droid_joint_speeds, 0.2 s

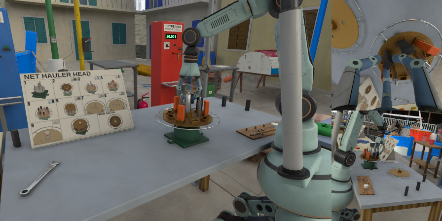R joints -27 -2 109 -4 63 -101, 342 170 168, -2 2 -100, -62 78 3, 30, tips 0 -23 146, 20 11 146, -20 11 147. Torso joints 136. Base. Camera -240 896 403, 67 -67 -31, -70 -71 2

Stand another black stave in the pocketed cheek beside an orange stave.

[-0.01, -0.05, -0.10, 0.00, 0.15, 0.00, 0.78, 0.000, 0.000, 0.000, 0.000, 0.000, 0.000, 0.000, 0.000, 0.000, 0.000, 0.000, 0.000, 0.00]
